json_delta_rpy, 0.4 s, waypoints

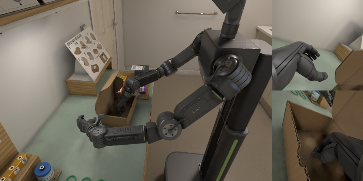R 554 20 864, -3 15 -99, 77 63 8, 0, tips 12 38 103, 19 41 105, 4 39 103, -11 41 101, -23 44 92. L 683 190 970, 11 -92 -38, -99 -8 -8, 48, tips 12 -9 104, 18 -70 105, 4 -70 106, -10 -70 102, -23 -72 92. Base. Camera 346 826 1599, 11 -82 -56, -99 -13 -1

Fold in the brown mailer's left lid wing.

{"right": {"position": {"x": -0.9, "y": -2.4, "z": -12.2}, "rotation": {"roll": -0.1, "pitch": 0.7, "yaw": -0.2}, "thumb": {"thumb_x": 4.4, "thumb_y": 26.7, "thumb_z": -16.1}, "index": {"index_x": -3.2, "index_y": -15.7, "index_z": -8.6}, "middle": {"middle_x": 0.1, "middle_y": -5.6, "middle_z": -2.3}, "ring": {"ring_x": -0.3, "ring_y": 2.2, "ring_z": 1.1}}, "left": {"position": {"x": 0.3, "y": -45.2, "z": -4.0}, "rotation": {"roll": -5.1, "pitch": -0.3, "yaw": 2.1}, "thumb": {"thumb_x": -0.1, "thumb_y": 0.0, "thumb_z": 0.0}, "middle": {"middle_x": -0.4, "middle_y": -0.5, "middle_z": -0.1}, "little": {"little_x": 0.1, "little_y": -0.1, "little_z": 0.2}}, "base": {"forward": 0.1, "left": 0.1, "turn_left": 0.0}}
